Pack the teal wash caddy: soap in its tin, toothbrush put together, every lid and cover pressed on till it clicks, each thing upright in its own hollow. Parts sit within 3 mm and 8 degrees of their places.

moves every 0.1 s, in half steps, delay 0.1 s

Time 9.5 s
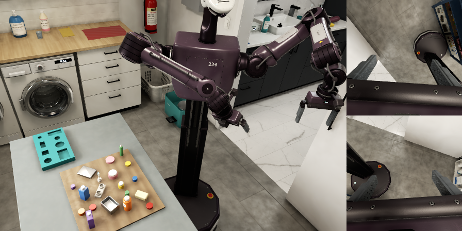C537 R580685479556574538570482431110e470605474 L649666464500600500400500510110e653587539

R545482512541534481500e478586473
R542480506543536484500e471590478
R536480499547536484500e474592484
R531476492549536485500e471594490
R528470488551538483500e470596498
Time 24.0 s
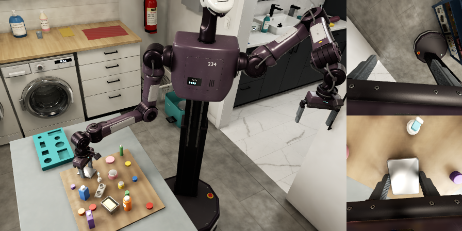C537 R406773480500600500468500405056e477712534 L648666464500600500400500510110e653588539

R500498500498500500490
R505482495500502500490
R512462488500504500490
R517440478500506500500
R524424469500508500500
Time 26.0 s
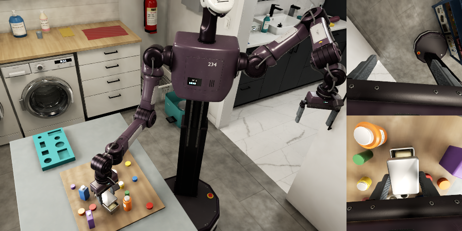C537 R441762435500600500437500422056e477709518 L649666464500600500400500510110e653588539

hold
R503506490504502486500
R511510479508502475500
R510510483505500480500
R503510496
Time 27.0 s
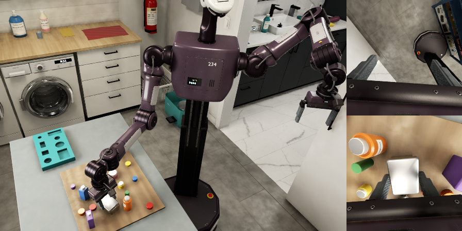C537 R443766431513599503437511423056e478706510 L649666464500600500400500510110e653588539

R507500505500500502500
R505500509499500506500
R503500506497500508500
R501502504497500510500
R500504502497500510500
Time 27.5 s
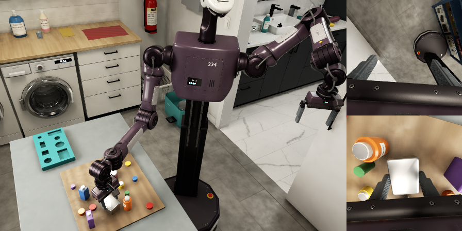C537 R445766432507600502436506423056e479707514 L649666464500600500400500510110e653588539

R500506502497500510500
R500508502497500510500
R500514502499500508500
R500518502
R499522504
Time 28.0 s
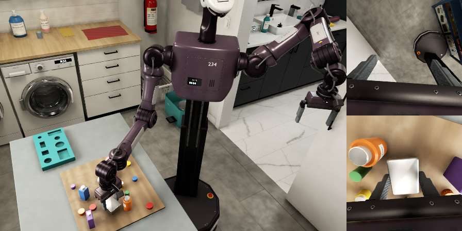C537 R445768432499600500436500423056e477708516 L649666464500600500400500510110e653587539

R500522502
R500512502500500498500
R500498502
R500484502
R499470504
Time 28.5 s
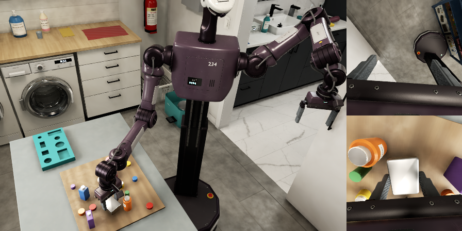C537 R445767432500600500436500423056e478708516 L648666463500600500400500510110e653588539

R501454506
R501448504
R500466502
hold
hold
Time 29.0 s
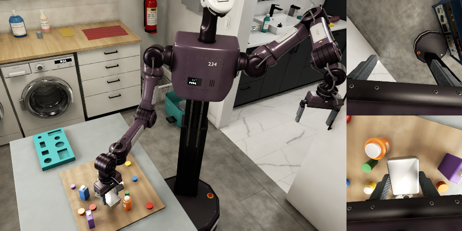C537 R445758432500600500436500423056e477708517 L649666464500600500400500510110e653588539

R498498502
hold
R499498504
hold
hold
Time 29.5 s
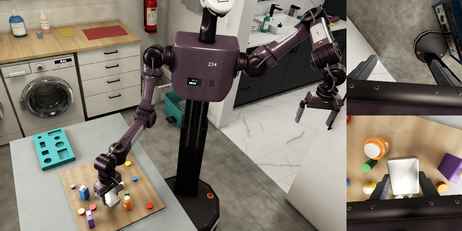C537 R445758432500600500436500423056e477708517 L649666464500600500400500510110e653588539

R495490505
R490480511
R479480519500502500500
R470486530500504500500
R462490541500506500500
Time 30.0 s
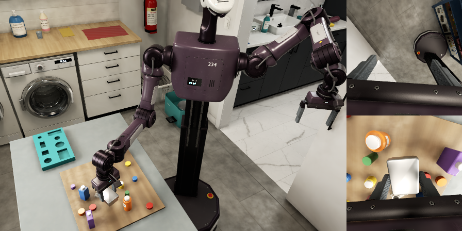C537 R441755436500600500435500424056e476709519 L649666464500600500400500510110e653588539

R455492546500506500500
R446496553500506500500
R439498560500506500500
R434498568500508500500
R429498573500508500500
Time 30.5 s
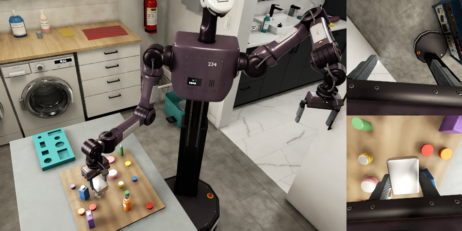C537 R426754451500600500430500428056e475711526 L648666464500600500400500510110e653588539

R425500574500508500500e498502516
R423502576502510500500e494502511
R425504576502510500500
R425504576500508500500
R423504576500508502500
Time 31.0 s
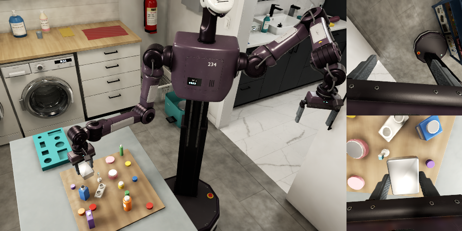C537 R405755472501600500424500435056e474711530 L648666464500600500400500510110e653588539

R423504576500510502500
R427506573500510500500
R432504569500508500500
R437502564500506502500
R441502560500506502500
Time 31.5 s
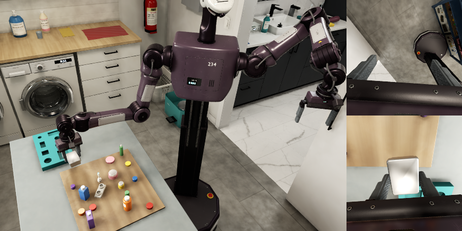C537 R385756491500600499419500441056e466709530 L648666464500600500400500510110e653588539

R448504555502508500500
R451502550502506500500
R457502545500504500500
R462502539500504500500
R469502534500504502500
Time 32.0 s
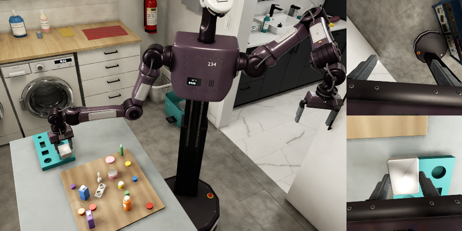C537 R372758504501600500416501445056e458707531 L648666464500600500400500510110e653588539

R474504529500504502500
R483508522
R488508514500502500500
R495506507
hold
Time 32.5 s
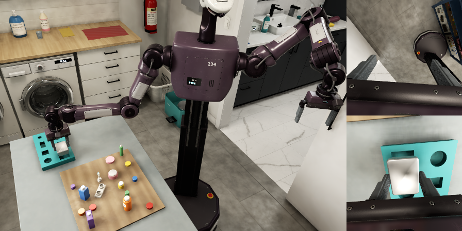C537 R367760509500600500415500447056e455705532 L648666464500600500400500510110e653588539

hold
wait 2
R504496503
R504496501
R504498501
hold
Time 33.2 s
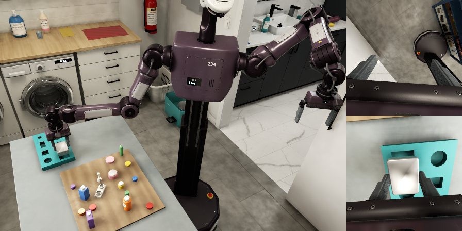C537 R367760509500600500415500447056e455705532 L648666464500600500400500510110e653588539

hold
hold
R503502496500500512500
R505506493501500522500
R507506495500500516500
R504504499
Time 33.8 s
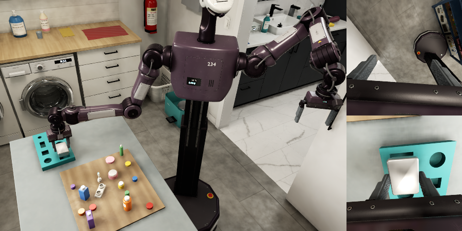C537 R368761508492600501415493447056e459707534 L648665464500600500400500510110e653588539

R502508500
R502512500
R506506501
R508500501
R504500501501500496500
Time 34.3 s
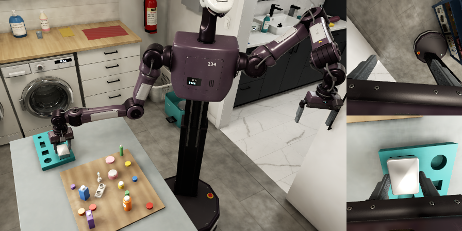C537 R369763507489599500416491447056e461708534 L648665464500600500400500510110e653588539

R502500500499498490500
R500500502498498488500
R500502502497500490500
R500504502499500492500
R500506502501500494500
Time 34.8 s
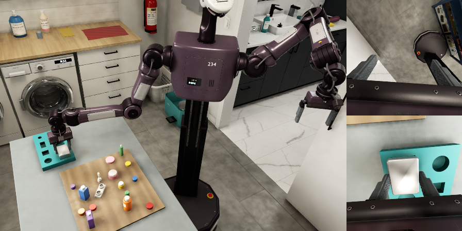C537 R369764507498600499415498447056e457706532 L648666464500600500400500510110e653588539

R500506502
R498508502
R500508502
R500506502
hold
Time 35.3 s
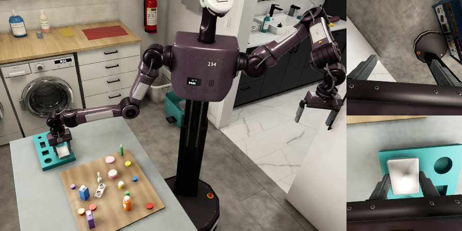C537 R368767507500600500415500447056e456706531 L648666464500600500400500510110e653588539

hold
hold
R502502502500500500510
R502502502498500500509
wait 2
R500498500500500500500
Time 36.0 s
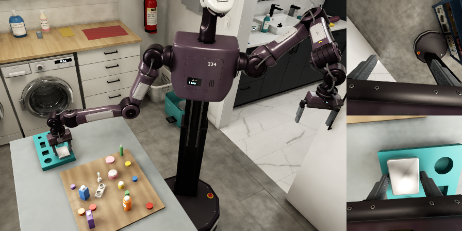C537 R369767507500600499415500447066e456706531 L648666464500600500400500510110e653588539

hold
R502486498
R507468493
R524460473
R546466444
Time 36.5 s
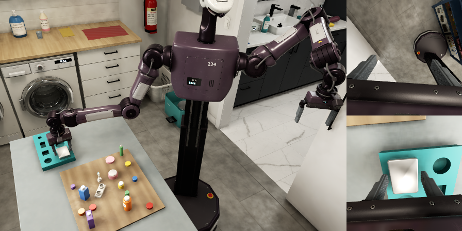C537 R370763506500600499415500447065e457706531 L648665464500600500400500510110e653588539

R563476426502500500480
R571484423
R577488426
R580490430
R583490437
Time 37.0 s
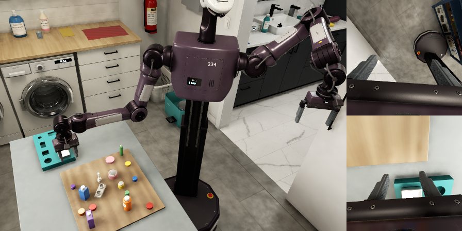C537 R388758485499600501415500447046e468710530 L648666464500600500400500510110e653588539

R587490441
R591490444
R592490448e535506507
R596492451
R595494455
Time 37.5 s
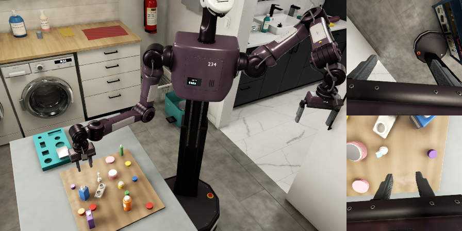C537 R414755469499600500415500447045e477712534 L648666464500600500400500510110e653588539

R595496457
R597496459
R599496459
R598496461
R598496461
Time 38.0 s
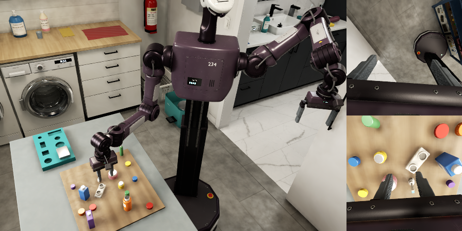C537 R441754456499600501415500447045e480712537 L649666464500600500400500510110e653588539

R596496461498498498500
R597496459
R597496457
R595506459
R589522458
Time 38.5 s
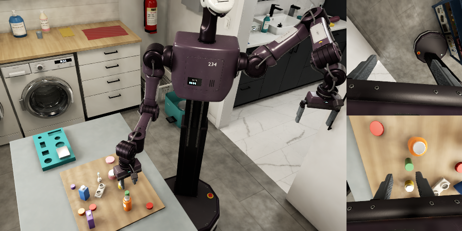C537 R469753444500600500416500446045e481712532 L649666464500600500400500510110e653588539

R578538462
R563548468
R546548476
R530542484
R515528492
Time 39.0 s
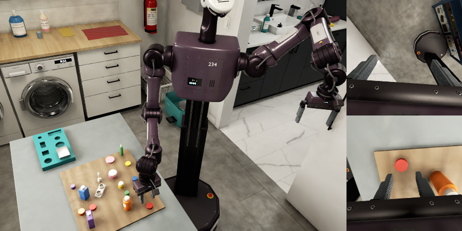C537 R487765435500600500416500446045e486711525 L649666464500600500400500510110e653588539

R504512499
hold
hold
hold
hold
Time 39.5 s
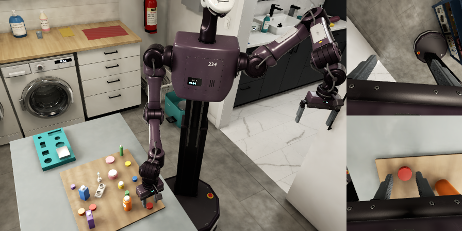C537 R489768434500600500416500446045e487711524 L649666464500600500400500510110e653588539

hold
R496500501
hold
R496498501
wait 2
R499512504
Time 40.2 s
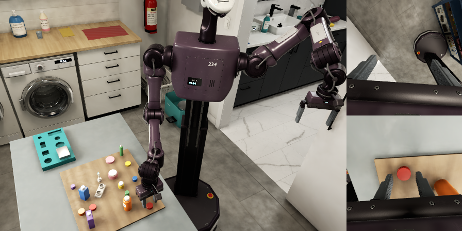C537 R488768434500600500416500446045e487711524 L649666464500600500400500510110e653588539

R499526504
R499526504
R498516502
R498506502
hold
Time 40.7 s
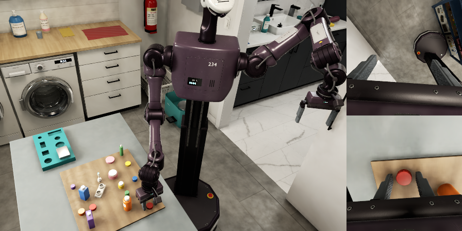C537 R488773434500600500416500446045e488711524 L649666464500600500400500510110e653588539

hold
R500500502500500500460
R500500502500500500460
R498498502500500500460
R498498502
hold
R500500502500500500466
hold
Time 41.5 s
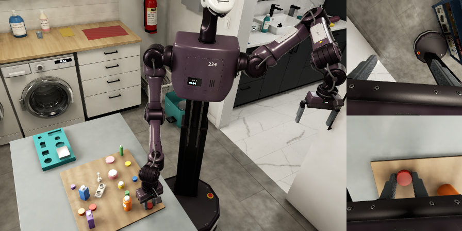C537 R488773434500600500416500446030e488711524 L649666464500600500400500510110e653588539

hold
R494488503
R489468505500502500500
R475446509500506500500
R454428514500512500500
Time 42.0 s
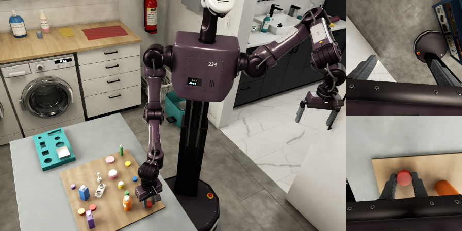C537 R486766435500600500415500448030e486711525 L649666464500600500400500510110e653588539

R437422517500516500500
R430426521500516500500e473500504
R422444522502520500500e479500505
R410474524502524500500e481498503
R402502525500524500500
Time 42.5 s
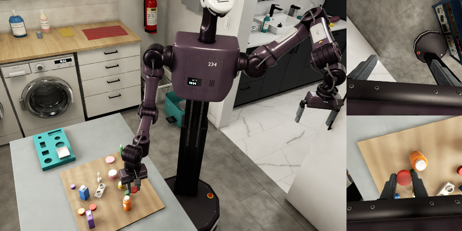C537 R465750440500600500406500465030e479711527 L649666464500600500400500510110e653588539

R402520525500524500500
R404530525500524500500
R404532525500524500500
R410532526500522502500
R418528521500520502500
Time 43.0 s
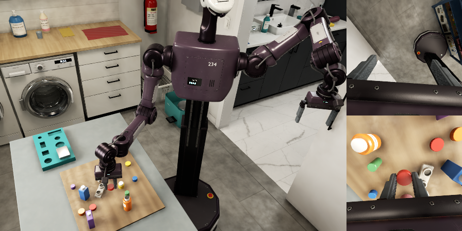C537 R439758447500600500401500487030e477711527 L649666464500600500400500510110e653588539

R435526517500516502500
R454526514500510500500
R473520508498506500500
hold
hold
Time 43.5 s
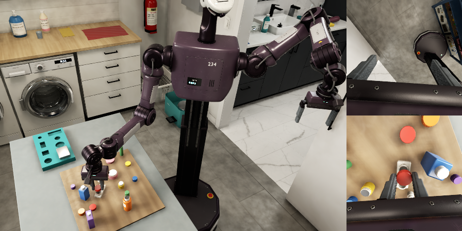C537 R428764449500600500400500496030e476710525 L648666464500600500400500510110e653588539

hold
hold
R499506496488500500500
R499512492476500499500
R501512496482500500500
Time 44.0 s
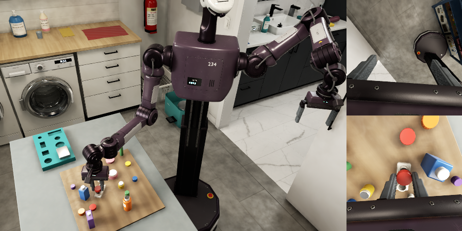C537 R428765448501600491400501496030e482711525 L648666464500600500400500510110e653588539

R500508500
R500508502
R498510502
R498508500
R498502498
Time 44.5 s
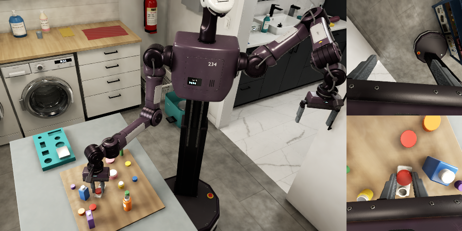C537 R428768447500599488400500496030e484711524 L649666464500600500400500510110e653588539

R500500498506500501500
R500500500512500500500
R500504500516500500500
R498506502514500500500
R498512502508500499500
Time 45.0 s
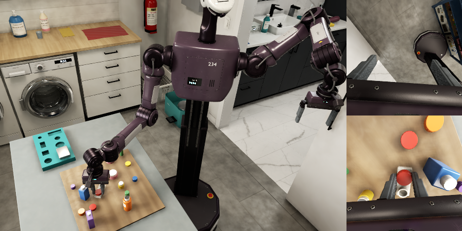C537 R428769447500600499400500496030e477710522 L649666464500600500400500510110e653588539

R500518502
R499518504
R499518504
R499508504
R499496504
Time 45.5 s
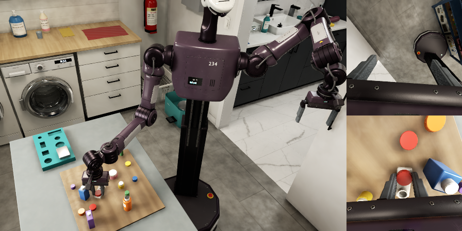C537 R428770447500600500400500496030e477710521 L649666464500600500400500510110e653587539

R499484504
R500476502
R501482504
hold
hold
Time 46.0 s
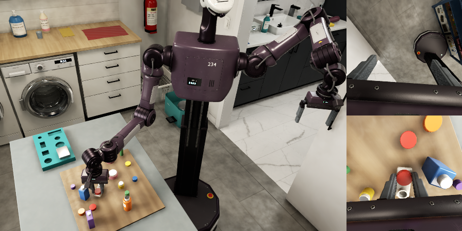C537 R428766447500600500400500496030e476710522 L649666464500600500400500510110e653588539

hold
hold
hold
hold
R499508504
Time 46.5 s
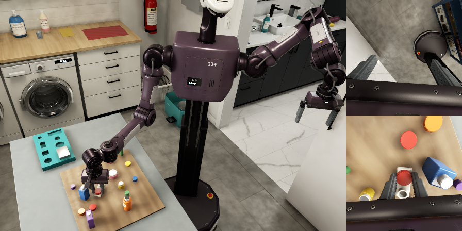C537 R428767447500600500400500496030e476710522 L648666464500600500400500510110e653588539

R499518504
R500516502
R500510502498500500510
R498504502
hold
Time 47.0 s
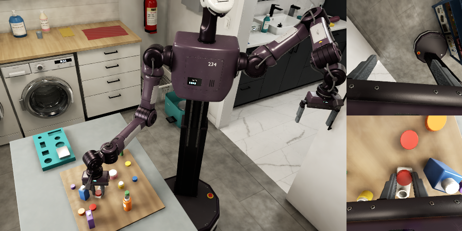C537 R428770447500600499400500496030e477710522 L649666464500600500400500510110e653587539

hold
hold
hold
R500496502
R502482500
R505466497502504500500
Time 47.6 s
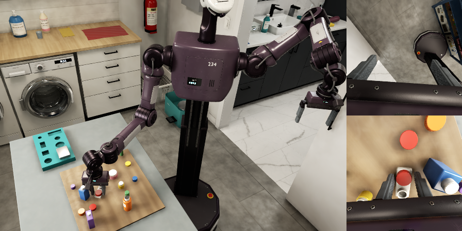C537 R428769447501600499400500496040e477710522 L648666464500600500400500510110e653588539

R515460480502514500500
R526466459500522500505
R516484446500526500500
R496502443500528500500
R476512452500528500500
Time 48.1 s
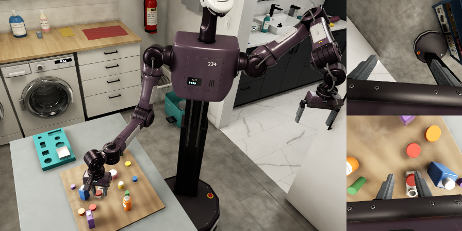C537 R432762437500600500401500513040e473706513 L649666464500600500400500510110e653588539

R466516469500524500500
R468520483498516500500
R479522491498510500500
R492512497
R498502502
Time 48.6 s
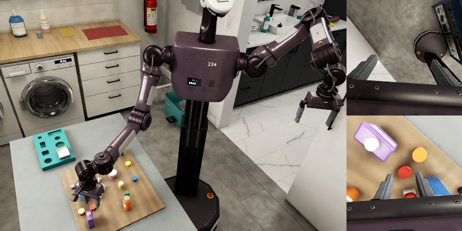C537 R425767430501600500405500530045e472702504 L648666464500600500400500510110e653588539

hold
hold
R500512502e500500500
R500526502
R499524504
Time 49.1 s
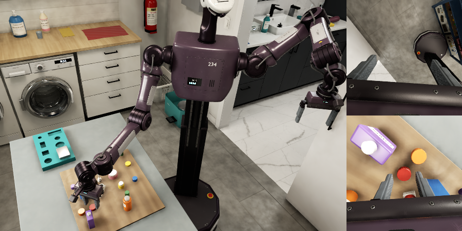C537 R425770430500600500405500530045e472702504 L649666464500600500400500510110e653588539

R500516502
hold
hold
R500498502
R499500504500500500460
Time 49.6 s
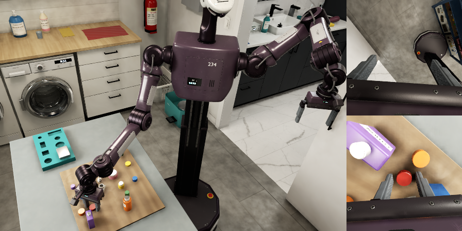C537 R425773430500600500405500530045e472702504 L649666464500600500400500510110e653588539

R500500502500500500460
R500498502500500500460
hold
R497498504500500500465
hold
R500496502
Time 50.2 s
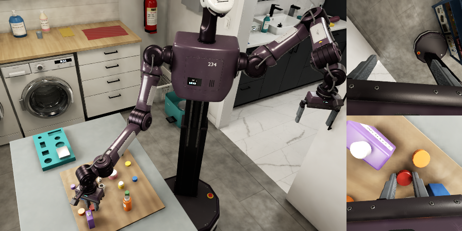C537 R425773430500600500405500530030e472702504 L649666464500600500400500510110e653588539

R499480506500498500500
R500460512500496500500
R502438529500488500500
R506426545500478500500
R508438558500472500500
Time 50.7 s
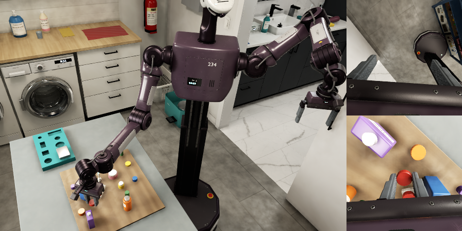C537 R426762434499600500403500523030e471706512 L648666464500600500400500510110e653588539

R507462566500468498500
R507490568502466498500
R507514564502468498500
R508526558500470500500
R505528553500474500500
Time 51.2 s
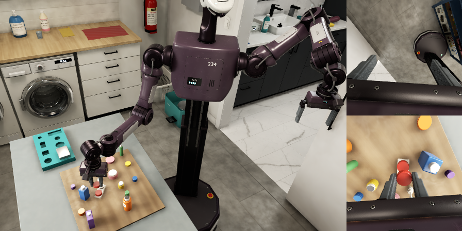C537 R428758451500600500400500493030e475711528 L648666464500600500400500510110e653588539

R504528543500480500500
R504526529500486500500
R502516516
hold
hold
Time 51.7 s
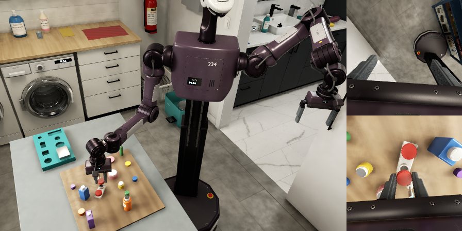C537 R429764459500600500402500479030e479712533 L649666464500600500400500510110e653588539

R499506494486500496500
R500512488477500495500
R503512494482500498500
R500508500
R498510502
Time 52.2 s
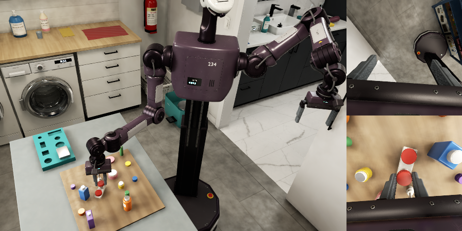C537 R430766457502599488402500479030e488712530 L649666464500600500400500510110e653588539

R498510502
R498506500
R500502498
R500502498506500501500
R500502500512500502500
